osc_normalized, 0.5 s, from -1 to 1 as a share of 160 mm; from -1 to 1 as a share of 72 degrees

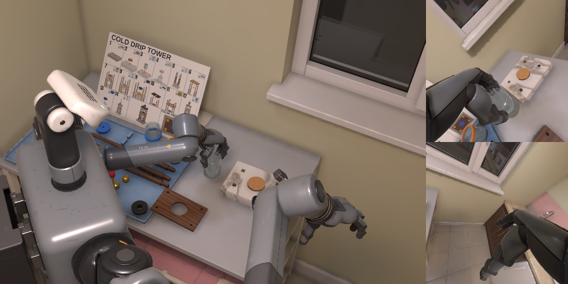R 542 -224 1279, 0 0 -100, 100 0 0, 96, tips 17 -13 122, 29 106 123, 6 107 125, -18 107 121. L 525 333 950, -1 0 -100, -94 -35 1, 48, tips 17 -13 124, 26 -78 125, 6 -77 124, -14 -43 56. Base. Camera -14 -780 2315, 30 62 -72, 91 -40 3

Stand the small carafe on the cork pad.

[0.000, 0.000, 0.000, 0.000, 0.000, 0.000, -1.00, 0.000, 0.000, 0.000, 0.000, 0.000, 0.000, 0.000, 0.000, 0.000, 0.000, 0.000, 0.000, 0.599, -0.257, -0.158, 0.002, -0.003, -0.242, 0.30, 0.000, 0.000, 0.000, 0.000, 0.000, 0.000, 0.000, 0.000, 0.000, 0.000, 0.000, 0.000, 0.000, 0.000, 0.000]
